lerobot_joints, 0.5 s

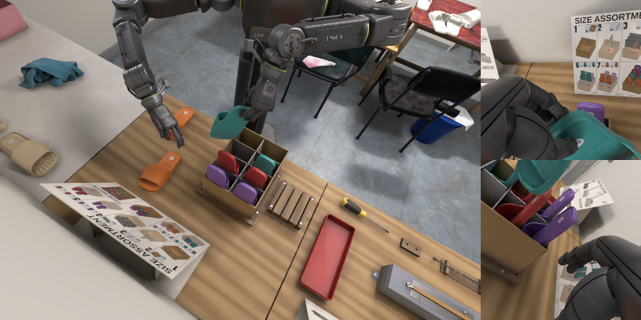R joints 51 78 -60 101 102 -39 -38, 523 -341 1001, 20 6 -98, 68 71 18, 81, tips 13 -8 104, 20 87 105, 5 86 105, -8 34 55, -18 32 50. L joints 112 9 -99 85 87 -62 94, 540 -122 1173, -14 -41 -90, -98 -6 18, 7, tips 12 -30 104, 21 -50 105, 5 -50 105, -9 -36 47, -19 -35 43. Torso joints 785. Base. Camera 1003 -183 1690, -51 9 -86, -1 99 11
{"right_j1.pos": 51.0, "right_j2.pos": 77.9, "right_j3.pos": -60.2, "right_j4.pos": 100.8, "right_j5.pos": 102.3, "right_j6.pos": -38.9, "right_j7.pos": -37.5, "right_grip.pos": 100, "right_thumb_x.pos": 12.7, "right_thumb_y.pos": -8.2, "right_thumb_z.pos": 103.9, "right_index_x.pos": 20.3, "right_index_y.pos": 86.6, "right_index_z.pos": 105.2, "right_middle_x.pos": 4.9, "right_middle_y.pos": 86.1, "right_middle_z.pos": 105.5, "right_ring_x.pos": -8.0, "right_ring_y.pos": 34.0, "right_ring_z.pos": 55.3, "right_little_x.pos": -17.6, "right_little_y.pos": 32.3, "right_little_z.pos": 50.2, "left_j1.pos": 111.8, "left_j2.pos": 8.9, "left_j3.pos": -99.4, "left_j4.pos": 85.0, "left_j5.pos": 86.8, "left_j6.pos": -62.4, "left_j7.pos": 94.1, "left_grip.pos": 9, "left_thumb_x.pos": 12.5, "left_thumb_y.pos": -29.6, "left_thumb_z.pos": 104.1, "left_index_x.pos": 20.5, "left_index_y.pos": -49.6, "left_index_z.pos": 105.2, "left_middle_x.pos": 5.4, "left_middle_y.pos": -49.8, "left_middle_z.pos": 104.8, "left_ring_x.pos": -8.9, "left_ring_y.pos": -35.9, "left_ring_z.pos": 46.8, "left_little_x.pos": -18.6, "left_little_y.pos": -35.0, "left_little_z.pos": 42.6, "t1.pos": 784.5, "forward.pos": 0.0, "left.pos": 0.0, "turn_left.pos": 0.0}

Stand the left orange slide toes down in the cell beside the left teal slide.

{"right_j1.pos": 47.2, "right_j2.pos": 70.5, "right_j3.pos": -65.7, "right_j4.pos": 85.0, "right_j5.pos": 107.8, "right_j6.pos": -43.0, "right_j7.pos": -67.5, "right_grip.pos": 100, "right_thumb_x.pos": 12.6, "right_thumb_y.pos": -8.7, "right_thumb_z.pos": 104.1, "right_index_x.pos": 19.7, "right_index_y.pos": 85.9, "right_index_z.pos": 105.1, "right_middle_x.pos": 5.0, "right_middle_y.pos": 85.8, "right_middle_z.pos": 105.5, "right_ring_x.pos": -8.0, "right_ring_y.pos": 34.0, "right_ring_z.pos": 55.3, "right_little_x.pos": -17.4, "right_little_y.pos": 32.3, "right_little_z.pos": 50.3, "left_j1.pos": 113.0, "left_j2.pos": 9.4, "left_j3.pos": -100.2, "left_j4.pos": 89.5, "left_j5.pos": 83.7, "left_j6.pos": -61.3, "left_j7.pos": 75.0, "left_grip.pos": 0, "left_thumb_x.pos": 14.4, "left_thumb_y.pos": -43.8, "left_thumb_z.pos": 99.6, "left_index_x.pos": 18.5, "left_index_y.pos": -43.1, "left_index_z.pos": 102.8, "left_middle_x.pos": 4.9, "left_middle_y.pos": -43.2, "left_middle_z.pos": 102.0, "left_ring_x.pos": -9.1, "left_ring_y.pos": -36.1, "left_ring_z.pos": 46.5, "left_little_x.pos": -18.2, "left_little_y.pos": -35.0, "left_little_z.pos": 42.6, "t1.pos": 784.1, "forward.pos": 0.2, "left.pos": -0.1, "turn_left.pos": 0.0}
